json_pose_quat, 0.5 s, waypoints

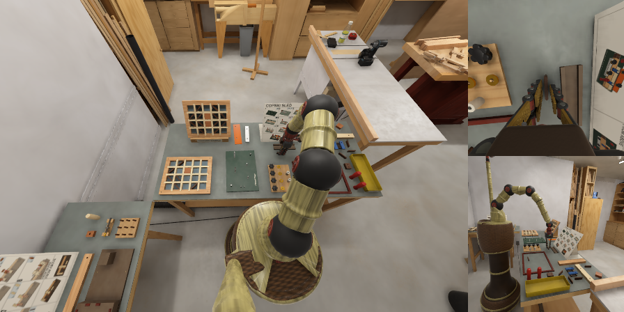R 563 -308 883, 0 0 -100, 96 -27 0, 17. Base. Camera 45 172 1891, 48 -11 -87, -22 -98 0
{"arm": {"position": [0.563, -0.308, 0.883], "rotation": [0.002, 0.796, 0.605, 0.000], "gripper": 0.017}, "base": [0.000, 0.000, 0.000]}

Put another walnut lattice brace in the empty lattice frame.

{"arm": {"rotation": [0.002, 0.796, 0.605, 0.001], "gripper": 0.000}}
